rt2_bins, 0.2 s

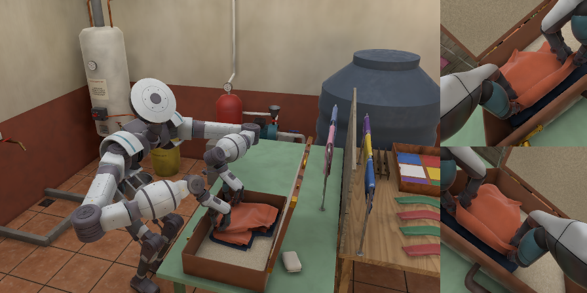R 672 -209 63, -4 0 -100, 95 31 -4, 4, tips 20 37 153, 30 62 155, 5 61 155. L 642 -25 65, -3 0 -100, -100 -1 3, 1, tips 21 -41 153, 29 -63 155, 6 -63 153. Base. Camera 1340 -1358 1114, -45 78 -44, 87 49 -2

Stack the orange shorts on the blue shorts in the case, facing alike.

0 124 126 124 126 135 130 255 128 128 128 128 128 128 128 128 128 125 127 124 128 135 128 255 128 128 128 128 128 128 128 128 128 128 128 128
